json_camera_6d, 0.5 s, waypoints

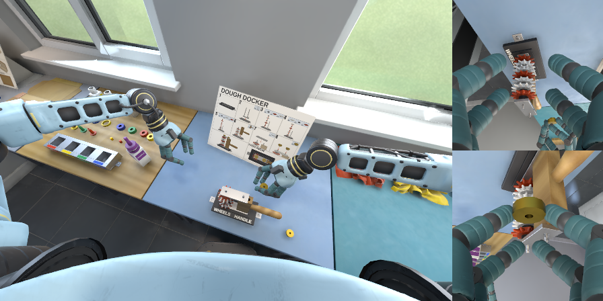R 120 121 546, -57 51 65, 10 82 -56, 22, tips 18 -18 131, 19 21 131, -19 12 129, -19 -10 129. L -157 18 574, 35 70 62, 55 -69 47, 35, tips 18 25 132, 19 -26 131, -19 -26 131, -19 26 131. Base. Camera 705, 0 -56 -83
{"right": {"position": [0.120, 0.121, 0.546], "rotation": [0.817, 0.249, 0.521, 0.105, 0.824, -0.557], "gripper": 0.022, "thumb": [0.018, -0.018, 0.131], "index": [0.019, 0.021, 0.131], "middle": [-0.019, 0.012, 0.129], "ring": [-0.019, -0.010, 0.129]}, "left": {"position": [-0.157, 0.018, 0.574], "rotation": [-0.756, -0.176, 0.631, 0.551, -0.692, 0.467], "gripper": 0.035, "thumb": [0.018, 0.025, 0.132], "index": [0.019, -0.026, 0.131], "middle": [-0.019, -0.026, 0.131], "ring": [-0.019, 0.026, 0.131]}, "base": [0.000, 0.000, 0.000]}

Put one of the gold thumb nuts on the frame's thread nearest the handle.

{"right": {"position": [0.048, 0.135, 0.500], "rotation": [0.731, 0.023, 0.682, 0.448, 0.738, -0.504], "gripper": 0.006, "thumb": [0.018, -0.010, 0.129], "index": [0.019, 0.007, 0.127], "middle": [-0.019, 0.008, 0.127], "ring": [-0.019, -0.006, 0.127]}, "left": {"position": [-0.157, 0.018, 0.575], "rotation": [-0.758, -0.172, 0.629, 0.549, -0.689, 0.472], "gripper": 0.036, "thumb": [0.018, 0.025, 0.132], "index": [0.019, -0.026, 0.131], "middle": [-0.019, -0.025, 0.131], "ring": [-0.019, 0.025, 0.131]}, "base": [0.000, 0.000, -0.001]}
